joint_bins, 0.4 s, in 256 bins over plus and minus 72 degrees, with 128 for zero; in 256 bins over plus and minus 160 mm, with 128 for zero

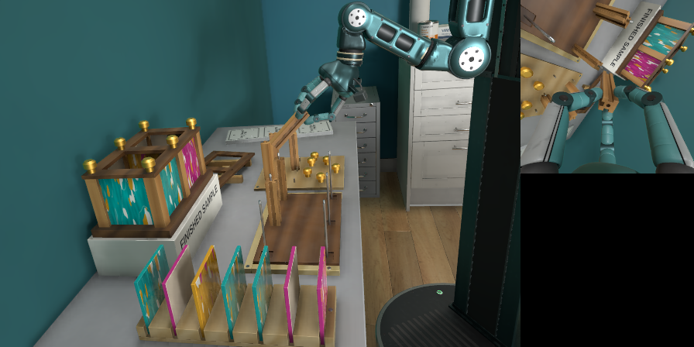R joints 25 -5 127 4 -113 -3, 429 -137 227, 72 -22 -65, 60 -26 76, 23, tips 0 -17 152, 18 10 152, -18 11 152. Torso joints 833. Base. Camera 853 766 525, -29 -87 -40, -93 36 -11

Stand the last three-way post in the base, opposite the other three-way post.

119 129 132 108 128 80 14 128 129 127 127 128 127 128 128 128 128 128 128 128
